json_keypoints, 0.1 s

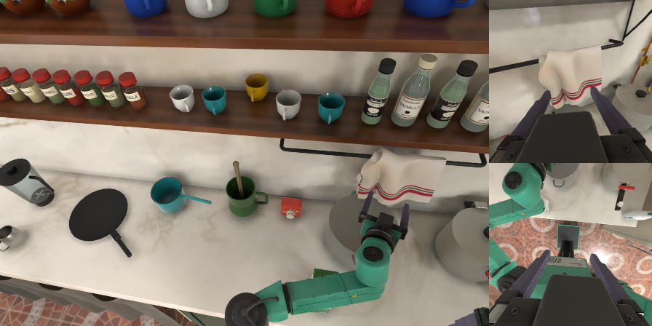R 270 -21 1508, 0 0 -100, 0 -100 0, 80. L 604 49 1328, 90 -29 -32, -31 -95 0, 80. Camera 140 282 2076, 58 19 -79, 18 -98 -10
{"right": {"points": [270.5, -20.8, 1627.9, 270.2, 29.5, 1508.0, 270.1, -70.5, 1507.8]}, "left": {"points": [496.2, 84.5, 1367.0, 588.8, 1.9, 1328.3, 619.6, 97.0, 1328.1]}}

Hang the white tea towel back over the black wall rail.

{"right": {"points": [270.3, -20.6, 1627.9, 270.2, 29.6, 1508.0, 270.1, -70.4, 1507.8]}, "left": {"points": [476.7, 98.5, 1376.8, 568.8, 16.0, 1336.6, 599.6, 111.1, 1336.4]}}
